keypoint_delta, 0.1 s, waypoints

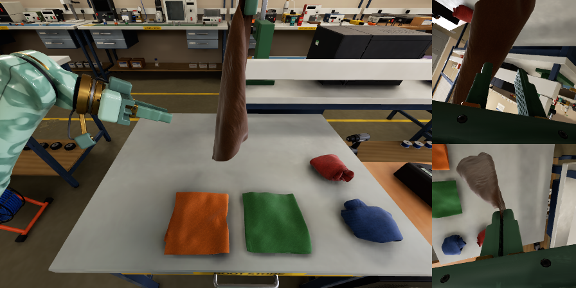R 58 18 369, -1 97 25, -16 -25 96, 2. L -121 211 324, 78 52 35, -51 19 84, 30. Base. Head 0 43. Camera 1268, 0 68 73, 100 0 0

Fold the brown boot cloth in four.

R499500500499498506505500497 L500498501500504496504491503 B500500500
